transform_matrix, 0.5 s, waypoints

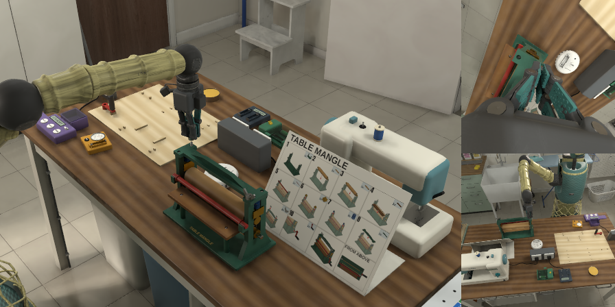R 790 -431 271, 0 0 -100, 89 45 0, 4. Base. Camera 144 -1755 1204, 42 71 -57, 86 -51 -1
matrix: -0.454 0.891 0.001 0.790 0.891 0.454 -0.002 -0.431 -0.002 0.000 -1.000 0.271; gripper: 0.004
base: 0.000 0.000 0.000

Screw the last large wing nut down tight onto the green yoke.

matrix: -0.454 0.891 0.002 0.790 0.891 0.454 -0.002 -0.431 -0.002 0.001 -1.000 0.258; gripper: 0.000
